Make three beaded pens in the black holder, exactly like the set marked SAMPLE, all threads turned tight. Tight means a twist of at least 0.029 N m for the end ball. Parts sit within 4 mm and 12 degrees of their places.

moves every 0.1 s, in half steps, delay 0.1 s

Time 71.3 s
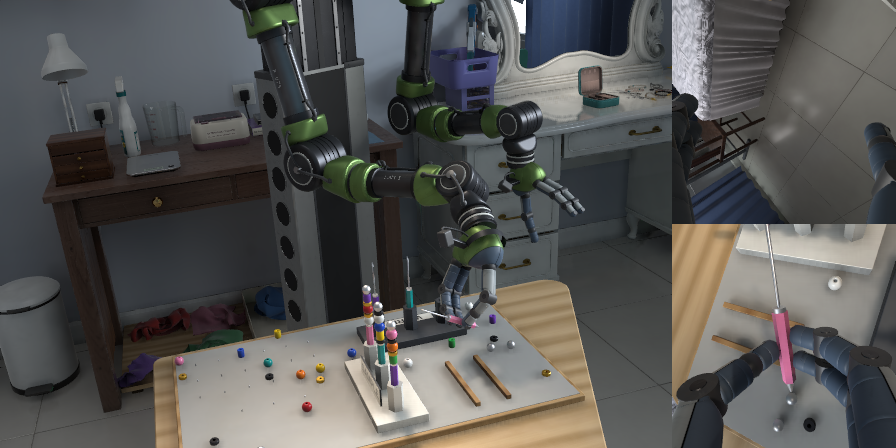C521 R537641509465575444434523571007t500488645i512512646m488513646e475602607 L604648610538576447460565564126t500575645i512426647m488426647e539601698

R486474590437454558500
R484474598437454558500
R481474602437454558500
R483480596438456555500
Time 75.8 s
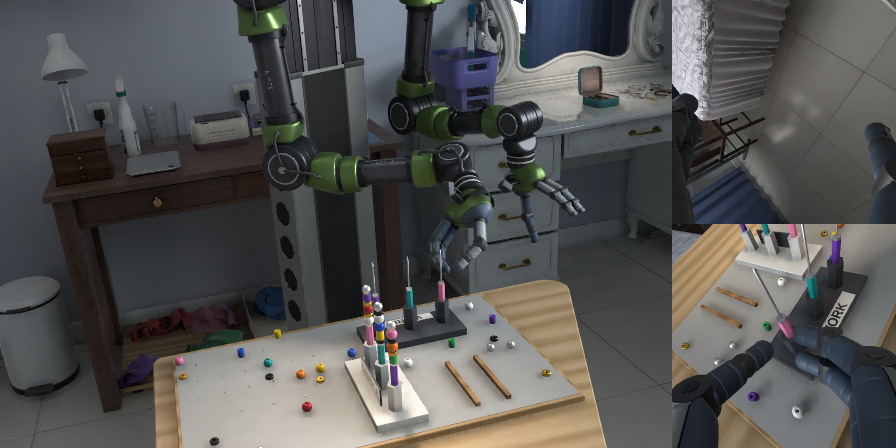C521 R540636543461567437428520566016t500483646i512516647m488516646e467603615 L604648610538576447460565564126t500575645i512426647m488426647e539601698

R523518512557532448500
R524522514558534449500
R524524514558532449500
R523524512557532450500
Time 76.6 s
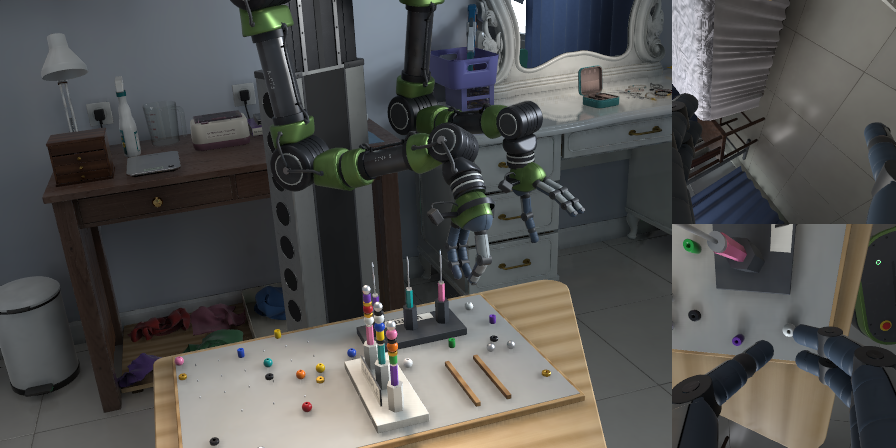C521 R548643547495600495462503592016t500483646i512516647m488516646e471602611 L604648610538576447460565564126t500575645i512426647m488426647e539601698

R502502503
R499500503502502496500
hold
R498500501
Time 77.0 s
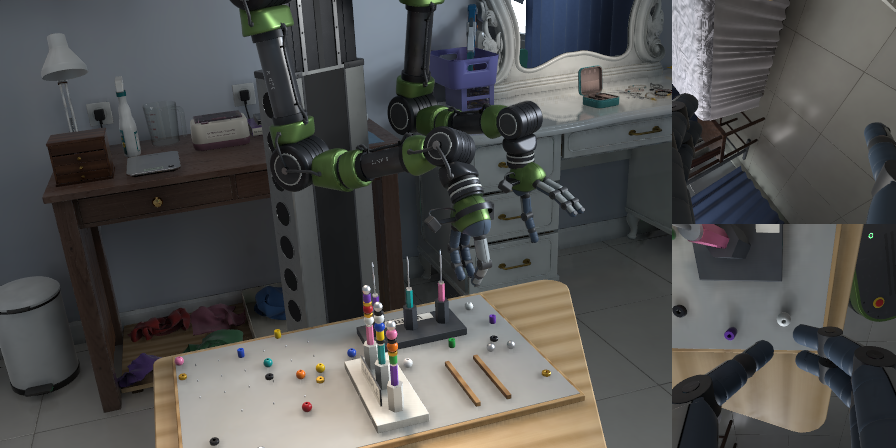C521 R548644548499600500464500593016t500483646i512516647m488516646e471602611 L604648610538576447460565564126t500575645i512426647m488426647e539601698

hold
Rt500497501i500503501m500503502
Rt500483505i500517504m500516505
Rt500465505i500535504m500533504
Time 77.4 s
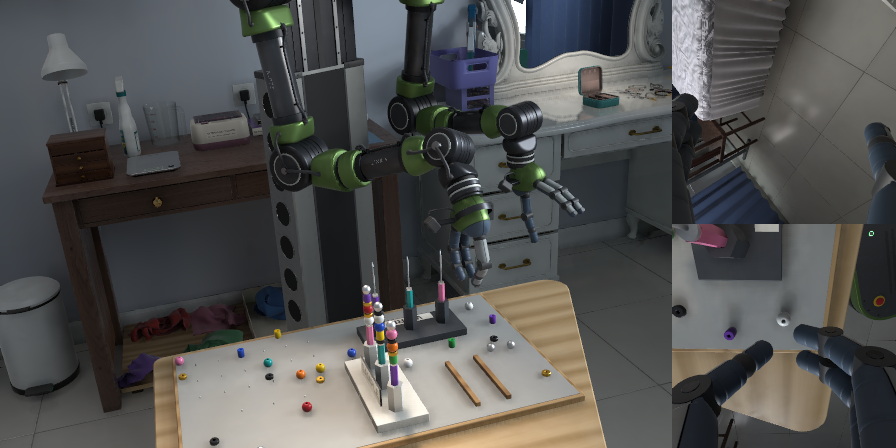C521 R548644548500600500465500594025t500478647i512520648m488521648e471602611 L604648610538576447460565564126t500575645i512426647m488426647e539601698

Rt500454501i500550500m500548500
Rt500459496i500539497m500539497
Rt500473494i500527495m500528495
hold
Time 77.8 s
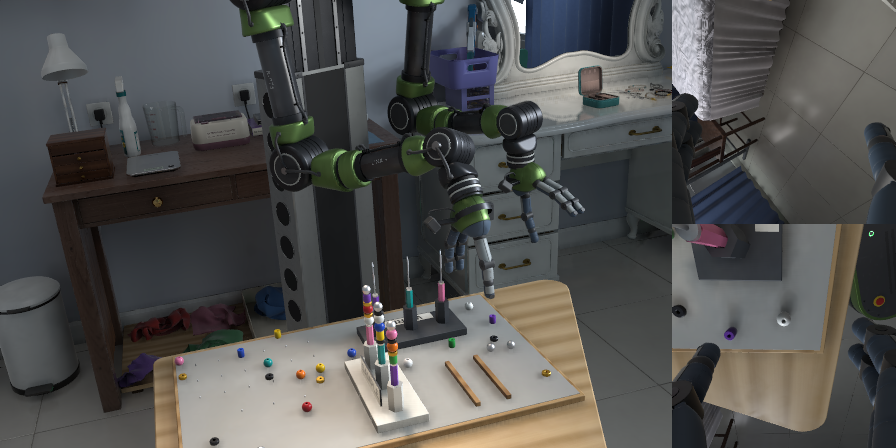C521 R548644548500600500465500594121t500430647i512568649m488568649e471602611 L604648610538576447460565564126t500575645i512426647m488426647e539601698

hold
hold
R498524501t500508500i500492500m500492500
R498546501t500512500i500488500m500488500
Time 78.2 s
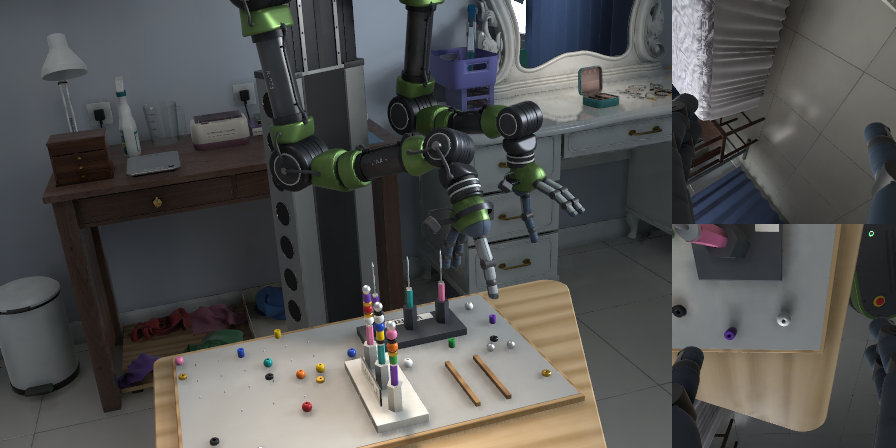C521 R549645548500600500465500593126t500426646i512572647m488572647e471602611 L604648610538576447460565564126t500575645i512426647m488426647e539601698

R498564501t500511499i500490499m500489499
R498564501t500510499i500491499m500490499
R498546501t500511500i500490500m500489500
R498526501t500513500i500489500m500488500
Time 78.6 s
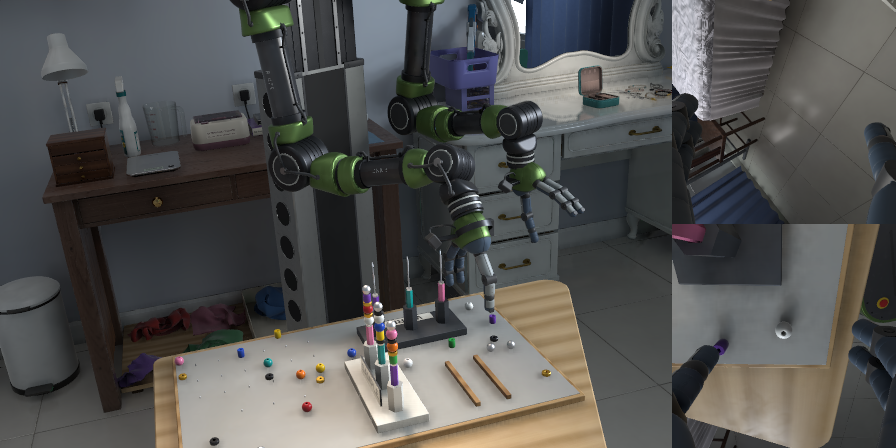C521 R548653548500600500464500593102t500440645i512559647m488558647e470603611 L604648610538576447460565564126t500575645i512426647m488426647e539601698

Rt500513500i500489500m500488500
Rt500512497i500489499m500488496
Rt500513492i500489494m500488491
Rt500514485i500488489m500487485
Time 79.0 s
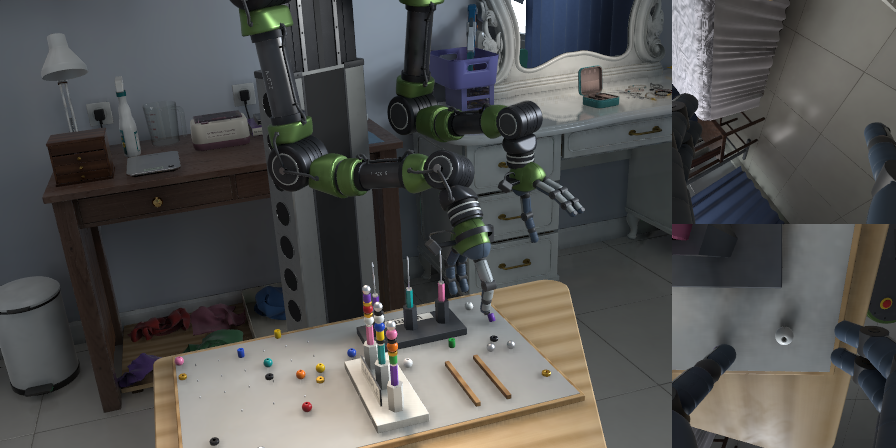C521 R548655548500600500465500594068t500457642i512543645m488541643e470603611 L604648610538576447460565564126t500575645i512426647m488426647e539601698

Rt500513487i500488485m500489488
Rt500511492i500489489m500490493
Rt500511497i500490494m500490497
R498504501t500506499i500490498m500494499
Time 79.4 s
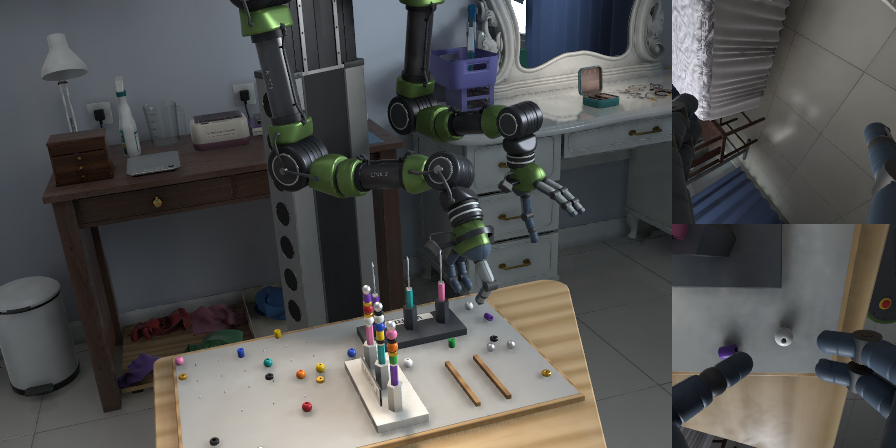C521 R548655548500600500465500594039t500472630i512529631m488527631e470603611 L604648610538576447460565564126t500575645i512426647m488426647e539601698

R499522503t500505500i500495500m500494500
R499536503500498500500t500505500i500495500m500495500
R499538503t500502499i500499499m500499499
R498532501t500508496i500493498m500494498
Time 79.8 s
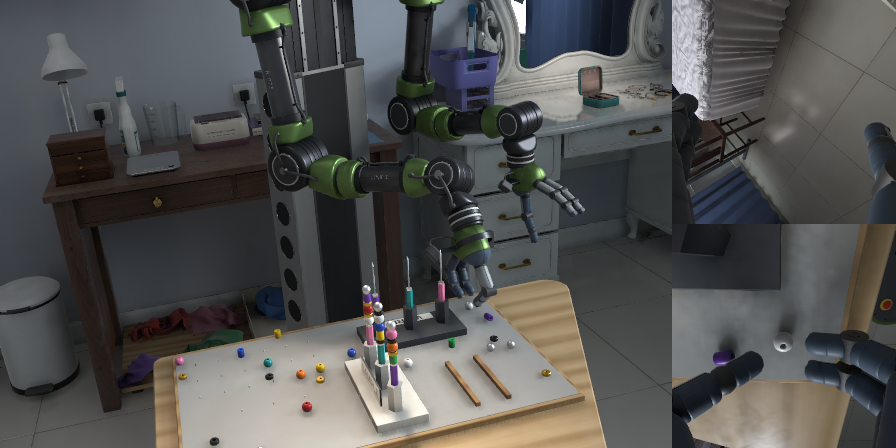C521 R548659548500600500464500593027t500478630i512523631m488521631e470603611 L604648610538576447460565564126t500575645i512426647m488426647e539601698

Rt500501500i500499500m500499500
Rt500506498i500495499m500495499
Rt500498502i500500501m500501501
hold
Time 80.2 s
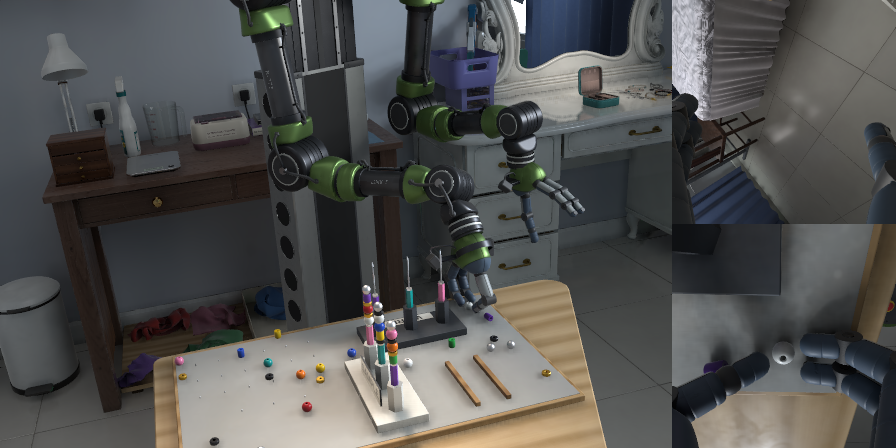C521 R548662548500600500464500593020t500482628i512519630m488518630e470603611 L604648610538576447460565564126t500575645i512426647m488426647e539601698

hold
Rt500504501i500495500m500495500
Rt500504501i500495500m500495500
Rt500504500i500495500m500495500
Rt500505500i500495500m500495500
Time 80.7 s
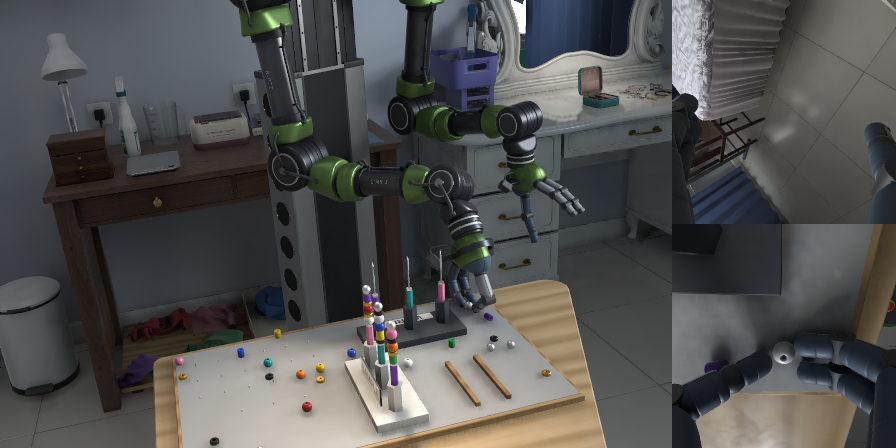C521 R548662548500600500464500593015t500483629i512515630m488515630e470603611 L604648610538576447460565564126t500575645i512426647m488426647e539601698

Rt500505500i500495500m500495500
R499500503t500505500i500495500m500495500
Rt500499500i500501500m500495500
Ri500501499m500495500
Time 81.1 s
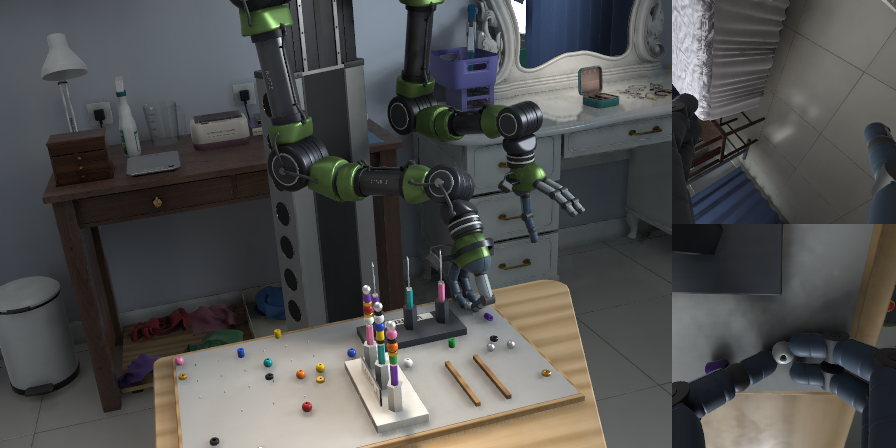C521 R548662548500600500464500593007t500486630i512513631m488509631e470603611 L604648610538576447460565564126t500575645i512426647m488426647e539601698

Rm500495500
Rt500502499i500497499m500500499
Rt500504499i500496499m500500499
Rt500505498i500495499m500500499
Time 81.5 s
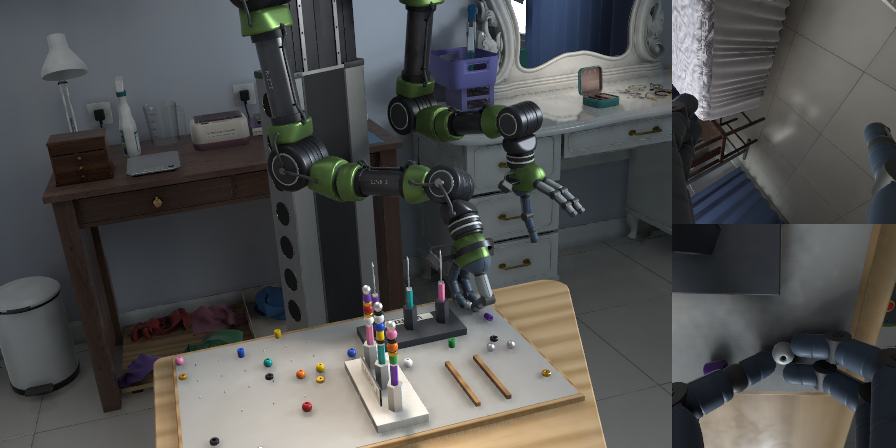C521 R548662548500600500464500593006t500486629i512513631m488507630e470603611 L604648610538576447460565564126t500575645i512426647m488426647e539601698

R498494501
R497478499500502500500
R496454498500504500500i500495498
R493424492500506500500
